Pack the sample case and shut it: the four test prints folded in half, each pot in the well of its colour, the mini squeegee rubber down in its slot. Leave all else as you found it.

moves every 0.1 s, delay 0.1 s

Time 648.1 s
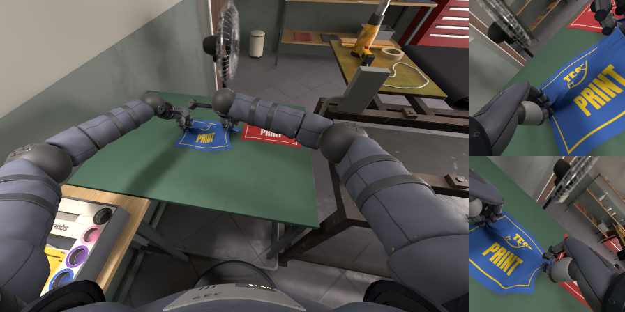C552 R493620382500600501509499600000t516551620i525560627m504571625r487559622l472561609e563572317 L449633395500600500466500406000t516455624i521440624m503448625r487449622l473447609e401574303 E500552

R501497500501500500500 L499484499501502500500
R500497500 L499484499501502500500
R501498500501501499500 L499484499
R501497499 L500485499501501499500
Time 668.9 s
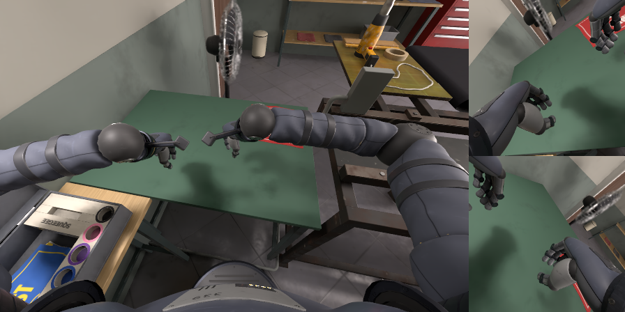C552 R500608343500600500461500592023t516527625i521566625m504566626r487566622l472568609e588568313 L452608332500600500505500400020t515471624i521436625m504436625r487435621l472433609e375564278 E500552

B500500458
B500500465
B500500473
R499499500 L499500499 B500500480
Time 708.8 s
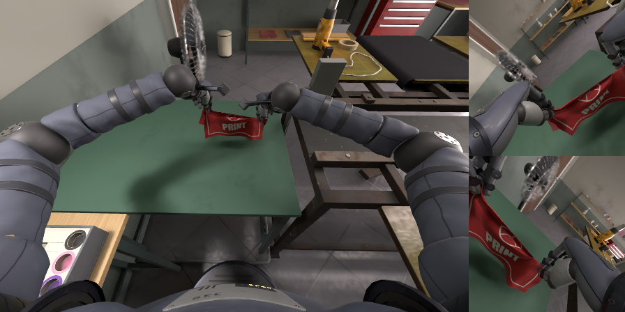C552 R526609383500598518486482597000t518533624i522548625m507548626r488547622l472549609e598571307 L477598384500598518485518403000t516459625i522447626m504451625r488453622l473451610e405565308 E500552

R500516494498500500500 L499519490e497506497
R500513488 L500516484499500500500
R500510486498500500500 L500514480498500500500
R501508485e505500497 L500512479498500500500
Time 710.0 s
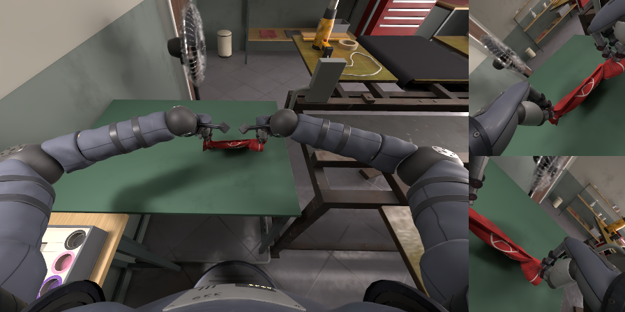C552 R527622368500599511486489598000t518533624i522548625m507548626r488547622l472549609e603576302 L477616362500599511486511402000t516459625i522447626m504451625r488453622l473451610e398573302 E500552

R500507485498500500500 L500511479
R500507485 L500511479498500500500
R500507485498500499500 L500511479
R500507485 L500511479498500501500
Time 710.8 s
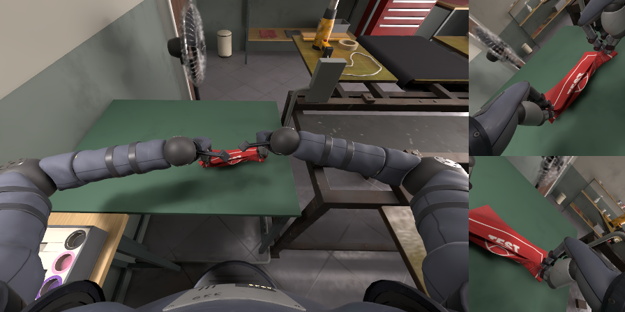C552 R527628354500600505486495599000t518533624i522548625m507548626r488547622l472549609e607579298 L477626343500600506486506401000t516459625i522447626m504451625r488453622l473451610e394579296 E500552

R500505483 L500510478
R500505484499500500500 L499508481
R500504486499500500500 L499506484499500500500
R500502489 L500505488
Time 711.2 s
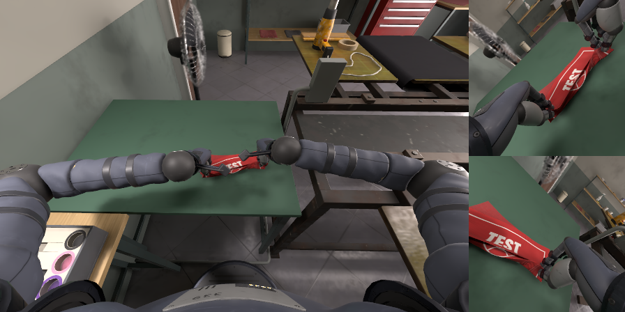C552 R526631346500600504486496599000t518533624i522548625m507548626r488547622l472549609e608581296 L477629334500600504486504401000t516459625i522447627m504451625r488453622l473451610e393581294 E500552

R501501493499500500500 L500503492499500500500
R501501496 L500501496
hold
R500500500
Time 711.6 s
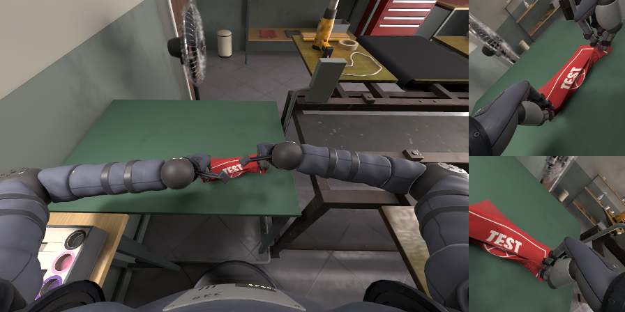C552 R527631343500600503486497599000t518533624i522548625m507548626r488547622l472549609e609581295 L477630331500600503486503401000t516459625i522447627m504451625r488453622l473451610e393582293 E500552

hold
Rt502535484 Li496523489
Rt501526490i498489495m498495496r499505500l499505501 Lt502473487i497515494m500502498r499495500l499496500
Rt498508498i499506500m498508499r499513500l499512501 Lt500496496i498497499m500491500r500490500l497484501
Rt497494500i500516501m498519501r499520500l500518500 Lt499513499i499493498m500482501r499482500l499478501
Rt497491501i499518500m498515500r500516500 Lt499517500i500486500r500486500l500484500
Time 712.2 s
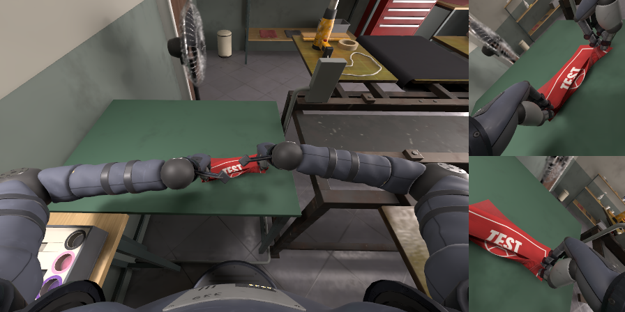C552 R527631344500600503486497599001t517535624i522551626m505551626r487551622l472553610e608581295 L477631331500600503486503401000t516458624i521445627m504449624r487449622l472446610e393582293 E500552

Rt498488501i499516499m499513499r501509500l501506499 Lt499518501i500487498m501486501r501492499l502494499
Rt500494501i500507500m499505499r501503500l501505499 Lt500508501i500492500m500495500r501495500l501498499
Rt500499500i500501500m500502500 Lt500501500i500499499m500499500l501499499
Rr500501500 Lm500502500
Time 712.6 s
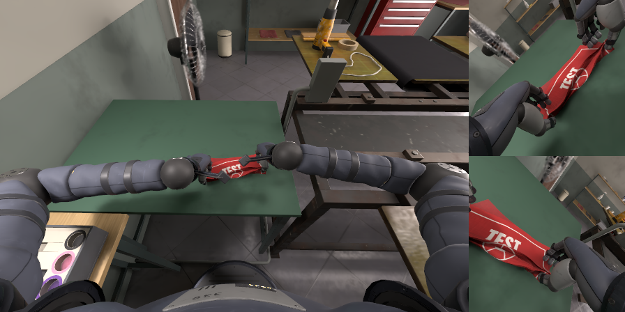C552 R527631344500600503486497599027t514526624i521569625m504568625r488567622l472566609e609581295 L477631331500600503486503401029t515475624i521431625m504431625r488435621l472431610e393582293 E500552

Rm500499500l500501500 Li500501500
hold
hold
R500498500 L500498500
R500495500 L500496500499500500500
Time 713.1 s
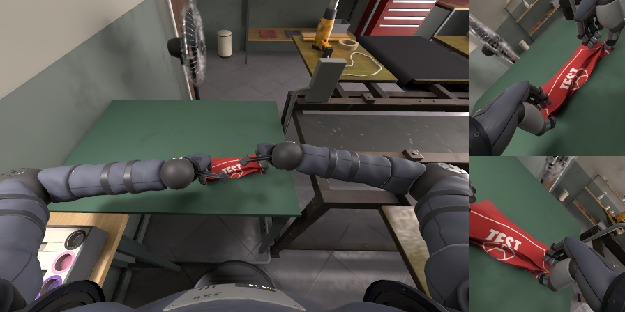C552 R527631344500600503486497599026t515526624i521568625m504567625r488568622l473570609e609581295 L477630331500600503486503401026t515474624i521432625m504433625r488433622l473430609e393582293 E500552

R500492500499500500500 L500492500
R500490501498500500500 L500490500498500500500
R499488503498500500500 L500488503
R498488507498500500500 L499488506498501500500
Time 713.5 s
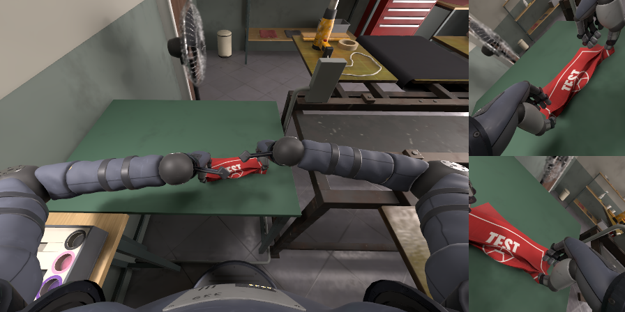C552 R526627344500600501486499599026t515526624i521568625m504567625r488568622l473570609e608579297 L477626332500600501486501401026t515474624i521432625m504433625r488433622l473430609e393580294 E500552

R497492511 L499492510
R497496514500499500500 L498496513
R497498513 L498498512500501500500e501493503
R497498510500499500500 L499499510
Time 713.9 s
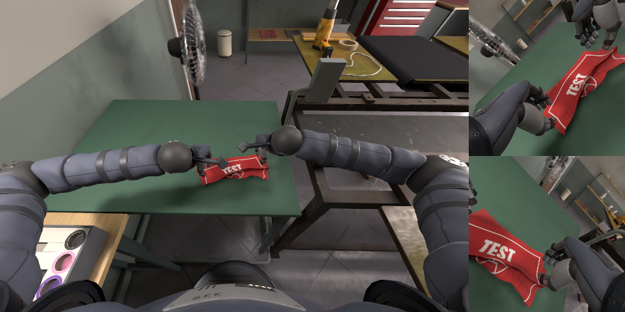C552 R525625349500600500485500599026t515526624i521568625m504567625r488568622l473570609e606578299 L477624336500600500485500401026t515474624i521432625m504433625r488433622l473430609e393577295 E500552

R498499508 L499499507
R499499506 L499500504
hold
R500500501 L500500501
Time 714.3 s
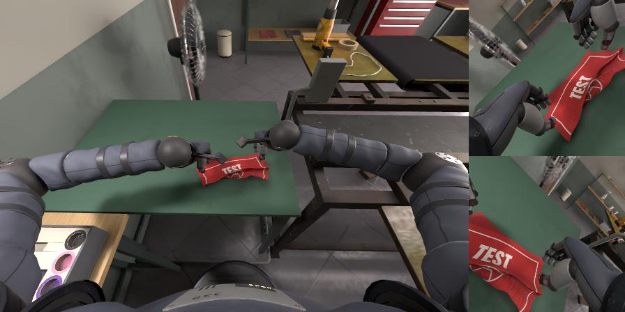C552 R525624352500600500485500599026t515526624i521568625m504567625r488568622l473570609e605577300 L476624338500600500484500401026t515474624i521432625m504433625r488433622l473430609e393576296 E500552

hold
hold
R499501499500498500500 L501500499500499500500
R499501498500496500500 L501501498500497500500
R499502498499494500500e503494500 L501502497499496500500
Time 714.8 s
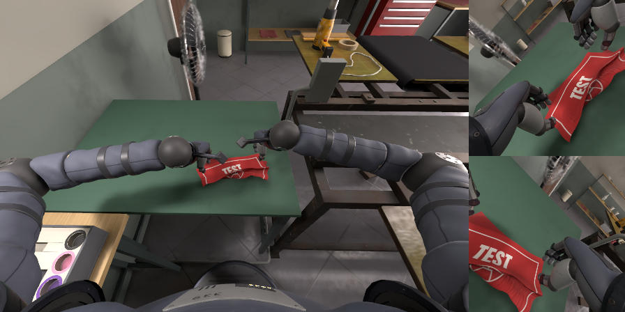C552 R524625352500600500483500598026t515526624i521568625m504567625r488568622l473570609e605577300 L476624338500600500486500401026t515474624i521432625m504433625r488433622l473430609e393577296 E500552

R499503498499492500500 L501503497499494500500
R499504498499490500500 L501504497499492500500
R498506496499489500500 L501505496499491501500
R498505496499488499500 L502505496499490501500
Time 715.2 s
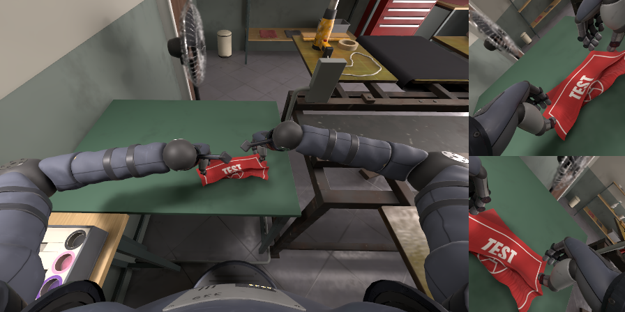C552 R524626351500600498470502595026t515526624i521568625m504567625r488568622l473570609e607576299 L477625337500600498496498400026t515474624i521432625m504433625r488433622l473430609e395578297 E500552

R498505497499488499500 L502506496499490500500
R498506498499489500500 L501507497499491500500
R498508497499491500500 L501508497499493500500
R499511498499495500500 L501511498
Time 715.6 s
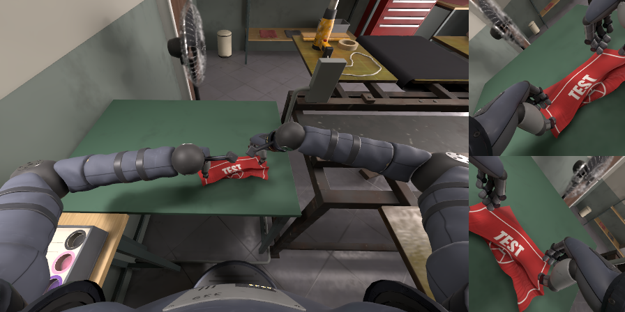C552 R523629349502600497453504588026t515526624i521568625m504567625r488568622l473570609e608576298 L478629335501600497510497401026t515474624i521432625m504433625r488433622l473430609e400583298 E500552

R500512499 L500512499
R500510500 L500510500
R499507500 L500508500
R499505500 L500506499
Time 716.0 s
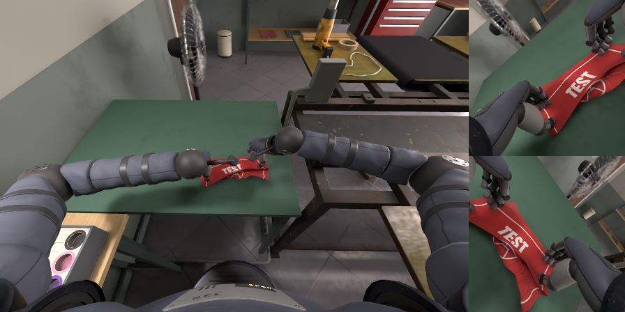C552 R523633349502600496452504588026t515526624i521568625m504567625r488568622l473570609e608577297 L478633335501600496511496401026t515474624i521432625m504433625r488433622l473430609e400584298 E500552

R500503500 L500504500
L500502500500499500500
hold
hold
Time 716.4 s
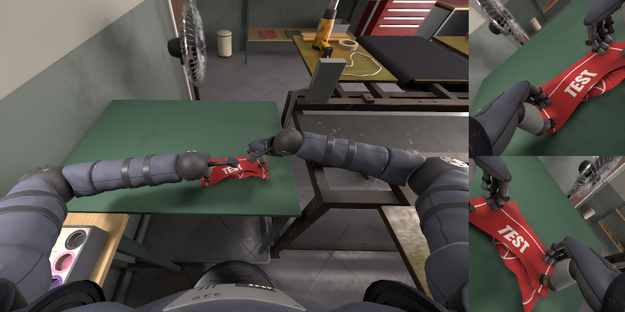C552 R523634349502600496452504588025t515526624i521567625m504567625r488568622l473570609e608578297 L478634335500600497512497401026t515474624i521433625m504433625r488433622l473430609e400585297 E500552

R501502501500501500500 L500501502500501500500
R502502502500502500500 L500501505500502500500
R503501503500503500500 L500501509500504500500m499499500e498494502
R503501505500505500500 L501501512500505500500m499498501
R504501506500506500500 L501501515500505500500m499497501
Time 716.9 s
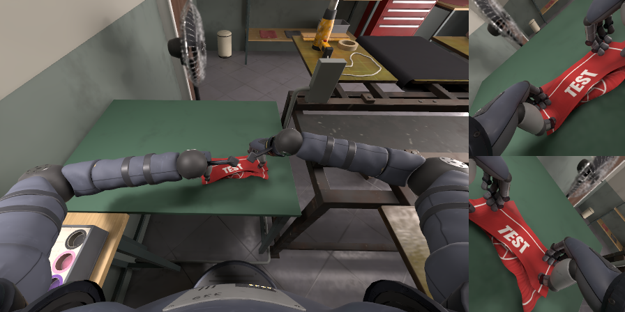C552 R523634350501600497455503589025t515526624i521567625m504567625r488568622l473570609e608578298 L478634338500600497508497400026t515475624i521433625m504434625r488433622l473430609e400584298 E500552

R504501507500506500500 L501500517499506500500i500499501m500497501
R504501507500507499500 L501501518500507500500
R504501507499507499500i501501500 L502501519500507500500i501499501
R504501507500507500500m500501500 L502501518500507500500
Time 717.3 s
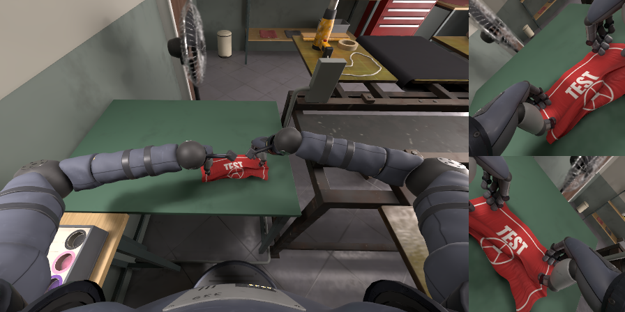C552 R525634352501600497463503593025t515526624i521567625m504567625r488568622l473570609e607579298 L478634344500600496499496400026t515474624i521434625m504433625r488433622l473430609e400582299 E500552

R503501507500507500500 L502501518500507500500i501497501
R503501507500507500500 L502501518500507499500
R503501507500507500500 L501501518500507499500i500496501m501498501
R502501506500507500500t501500500i499502501 L501501518500507500500i500496500
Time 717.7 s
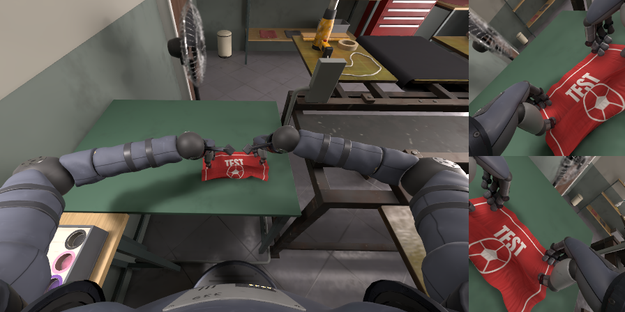C552 R526634355501600496474504596025t515526624i522567625m504567625r488568622l473570609e605580299 L479634352500600496488496401026t515474624i522435626m504432625r488433622l473430609e400580300 E500552

R502501506500507500500 L502501518500507500500e503493505
R502501505500506500500m500502501 L502501516500506500500
R501501504500505500500 L501501513500505500500i499498500
R501501503500504500500 L501500510500504500500
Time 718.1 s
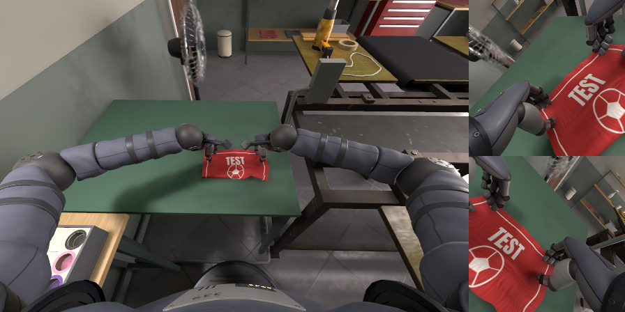C552 R527635357500600496483504599026t515526624i521567626m504567625r488568622l473570609e604581299 L480634359499600496478496403026t515474624i521433625m505433625r488433622l473430609e401578302 E500552

R501501503500503500500 L501501508500503500500m499498500
hold
hold
hold
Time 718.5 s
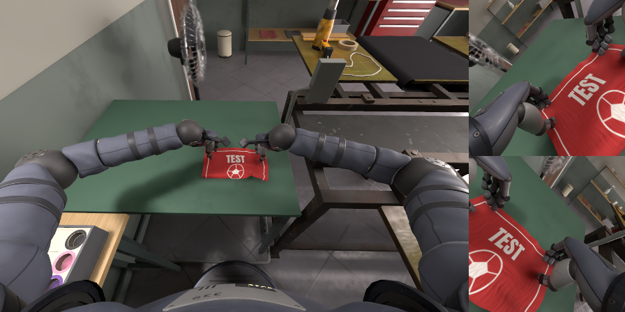C552 R527634358500600496487504599026t516526624i521567626m504567625r488568622l473570609e604581300 L480634362499600496474496403027t515474624i520432625m504432625r488433622l473430609e402578303 E500552

R500499501 L500499500i501499501m500499501
R500497501t499500500 L500496500
R500494500 L500493500
R500490498t500496500i500503500m500503500r500504500l500504500e502493502 L500491498t500504500i500497499m500497499r500495500l500495500
R500488497t500488500i500511499m500511499r500511500l500512500e502491503 L500488496t500513500i500489499m500489499r500487500l500487500
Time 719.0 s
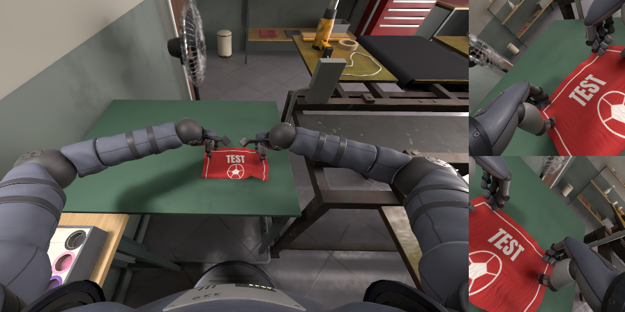C552 R527633358500600496487504599027t515526624i521569626m504569626r488568622l473570609e604579300 L480632361499600496475496403028t515474624i521431626m504431626r488432622l473430609e401577302 E500552

R500487495t500484500i500515499m500515499r500515500l500517500 L500487495t500516500i500485499m500485499r500485500l500486500
R500490492t500487500r500512500l500513500 L499490493t500513500i500488500m500488500r500488500
R500493489r500507500 L500493489501500500500
R499496485501500500500 L500496485l500497500
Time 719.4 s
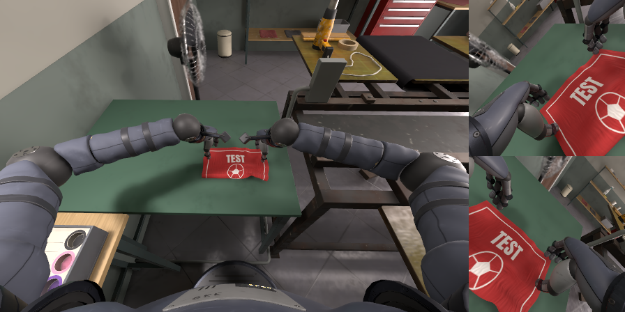C552 R527628356500600496487504599055t515512625i521582625m504582625r488582622l472586609e605577300 L480628359499600496475496403056t515488624i521418625m504417625r488418622l473416609e400575302 E500552

R499497483 L499498482501500499500
R500499482501500500500 L499498481501500499500
R500500481501500500500 L499499481e493499495
R500500479501500500500 L499500480501499500500e494499495
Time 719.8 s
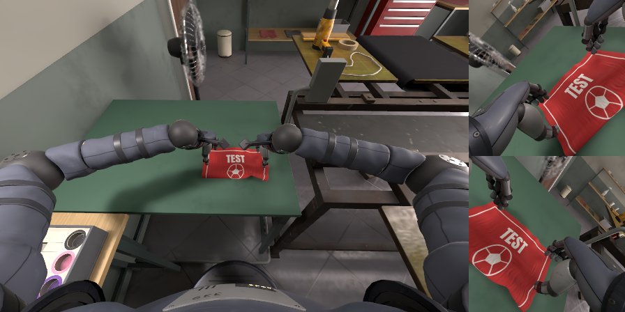C552 R527627348500600498487502599059t515509624i521584625m504584625r487584622l472587609e608578297 L480626351500600499475499403060t515491624i521416625m504416625r488416622l472413609e397576299 E500552

R499500479501500500500 L499500479
R499502478501500500500 L499502477501500500500
R499506478501499500500 L499506478
R500511485 L500511485
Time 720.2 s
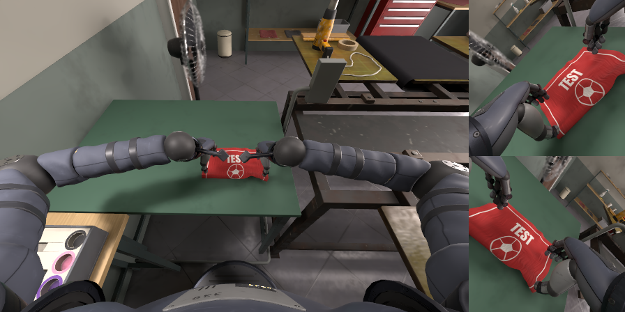C552 R527628339500600500487500599059t515509624i521584625m504584625r487584622l472587609e610580295 L479627342500600500475500403060t515491624i521416625m504416625r488416622l472413609e394577296 E500552

R500515493 L500515493500500500500
R500514498 L500515498
R500511500 L500512499
R500507500 L500507500
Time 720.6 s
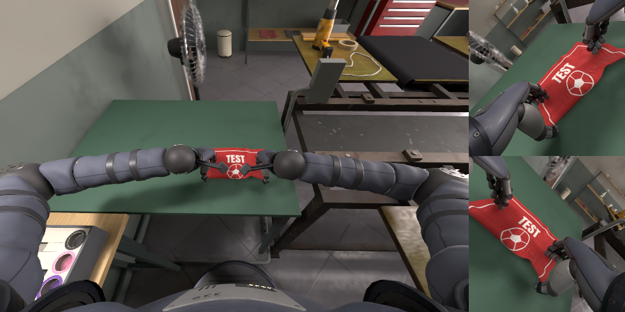C552 R527633336500600500486500599059t515509624i521584625m504584625r487584622l472587609e610583293 L479633339500600500475500403060t515491624i521416625m504416625r488416622l472413609e394581295 E500552

R500504500 L500504500
R500502500
hold
Rm500501501
